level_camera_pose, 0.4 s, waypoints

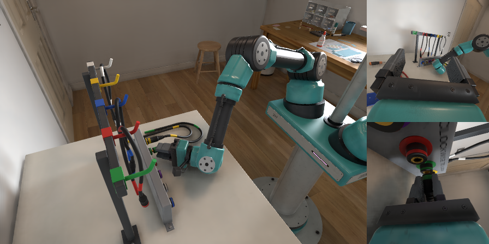R -82 609 546, -96 6 26, -4 -100 6, 21. L 463 326 239, -95 -28 15, 16 0 99, 94. Camera 665, 0 65 76, 100 -1 0
R480652387404506526496400506021 L616582310405472515516500599094

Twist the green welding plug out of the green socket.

R481652387405506530497400508000
